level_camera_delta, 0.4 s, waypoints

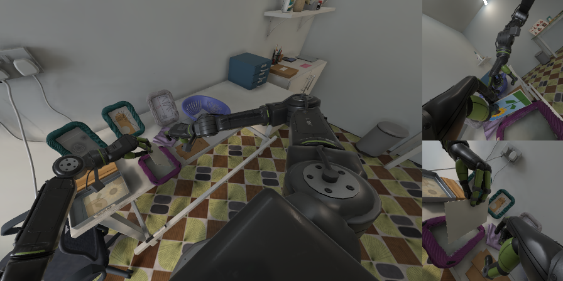R -156 478 419, -26 96 13, -86 -29 42, 34, tips 15 13 110, 15 80 111, 6 44 75, -10 40 66, -21 39 60. L -253 442 354, 40 78 48, -60 61 -51, 0, tips 15 -39 124, 24 -50 126, 7 -52 124, -10 -42 56, -22 -42 51. Base. Camera 578, 0 73 68, 100 0 0

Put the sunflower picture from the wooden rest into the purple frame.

R500500500500500500499t500500500i500500500m500500499r500500500l500500500 L507501501503505500500t501489496i498507497m500504498r500500500l501501501 B500500500
